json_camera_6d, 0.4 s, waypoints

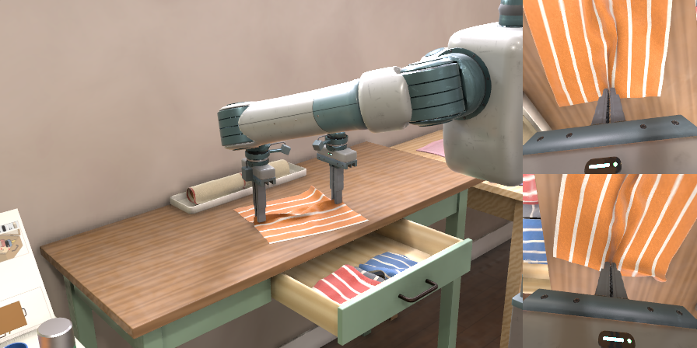R 231 77 1905, 4 94 34, -58 -26 77, 2. L -3 124 1802, 4 94 34, 44 29 -85, 4. Base. Camera 1622, -4 -94 -34
{"right": {"position": [0.231, 0.077, 1.905], "rotation": [-0.812, 0.234, -0.535, -0.582, -0.256, 0.772], "gripper": 0.002}, "left": {"position": [-0.003, 0.124, 1.802], "rotation": [0.898, -0.186, 0.399, 0.438, 0.290, -0.851], "gripper": 0.004}, "base": [0.000, 0.000, 0.000]}

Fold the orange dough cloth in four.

{"right": {"position": [0.245, 0.015, 1.877], "rotation": [-0.816, 0.227, -0.531, -0.576, -0.258, 0.775], "gripper": 0.001}, "left": {"position": [0.014, 0.070, 1.756], "rotation": [0.863, -0.211, 0.459, 0.503, 0.283, -0.817], "gripper": 0.000}, "base": [0.000, 0.000, 0.000]}
